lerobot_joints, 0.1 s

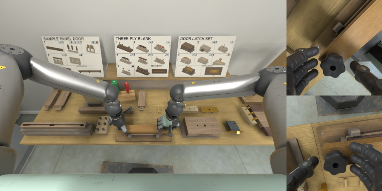R joints 83 33 -113 114 -68 -16 83, 406 -146 952, 0 -1 -100, 6 100 -1, 56, tips 0 -37 145, 23 35 146, 0 37 147, -23 36 146. L joints 95 26 -128 115 -55 -11 -147, 412 137 954, 1 0 -100, -78 -62 -1, 56, tips 0 37 145, 23 -36 146, 0 -36 147, -23 -36 146. Torso joints 900. Base. Head 0 52. Camera 131 0 1626, 61 0 -79, 0 -100 0
{"right_j1.pos": 83.4, "right_j2.pos": 33.1, "right_j3.pos": -113.1, "right_j4.pos": 114.3, "right_j5.pos": -68.0, "right_j6.pos": -16.1, "right_j7.pos": 82.7, "right_grip.pos": 45, "right_thumb_x.pos": 0.0, "right_thumb_y.pos": -37.4, "right_thumb_z.pos": 145.1, "right_index_x.pos": 23.0, "right_index_y.pos": 35.3, "right_index_z.pos": 146.5, "right_middle_x.pos": 0.0, "right_middle_y.pos": 36.6, "right_middle_z.pos": 146.7, "right_ring_x.pos": -23.0, "right_ring_y.pos": 36.0, "right_ring_z.pos": 146.5, "left_j1.pos": 95.0, "left_j2.pos": 26.0, "left_j3.pos": -128.4, "left_j4.pos": 115.0, "left_j5.pos": -54.8, "left_j6.pos": -11.0, "left_j7.pos": -147.2, "left_grip.pos": 44, "left_thumb_x.pos": 0.0, "left_thumb_y.pos": 37.3, "left_thumb_z.pos": 145.0, "left_index_x.pos": 23.0, "left_index_y.pos": -35.5, "left_index_z.pos": 146.3, "left_middle_x.pos": 0.0, "left_middle_y.pos": -36.4, "left_middle_z.pos": 146.8, "left_ring_x.pos": -23.0, "left_ring_y.pos": -36.4, "left_ring_z.pos": 146.4, "t1.pos": 900.0, "forward.pos": 0.0, "left.pos": 0.0, "turn_left.pos": 0.0, "pan.pos": 0.0, "tilt.pos": 51.9}

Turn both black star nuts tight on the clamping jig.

{"right_j1.pos": 84.0, "right_j2.pos": 33.4, "right_j3.pos": -112.6, "right_j4.pos": 115.1, "right_j5.pos": -68.8, "right_j6.pos": -15.6, "right_j7.pos": 83.3, "right_grip.pos": 44, "right_thumb_x.pos": 0.0, "right_thumb_y.pos": -37.3, "right_thumb_z.pos": 145.2, "right_index_x.pos": 23.0, "right_index_y.pos": 35.6, "right_index_z.pos": 146.5, "right_middle_x.pos": 0.0, "right_middle_y.pos": 37.0, "right_middle_z.pos": 146.5, "right_ring_x.pos": -23.0, "right_ring_y.pos": 35.4, "right_ring_z.pos": 146.7, "left_j1.pos": 95.8, "left_j2.pos": 26.4, "left_j3.pos": -128.1, "left_j4.pos": 115.8, "left_j5.pos": -55.3, "left_j6.pos": -10.6, "left_j7.pos": -146.8, "left_grip.pos": 45, "left_thumb_x.pos": 0.0, "left_thumb_y.pos": 37.5, "left_thumb_z.pos": 145.0, "left_index_x.pos": 23.0, "left_index_y.pos": -35.9, "left_index_z.pos": 146.3, "left_middle_x.pos": 0.0, "left_middle_y.pos": -36.0, "left_middle_z.pos": 147.0, "left_ring_x.pos": -23.0, "left_ring_y.pos": -36.1, "left_ring_z.pos": 146.5, "t1.pos": 900.2, "forward.pos": -0.2, "left.pos": -0.1, "turn_left.pos": 0.0, "pan.pos": 0.1, "tilt.pos": 51.9}
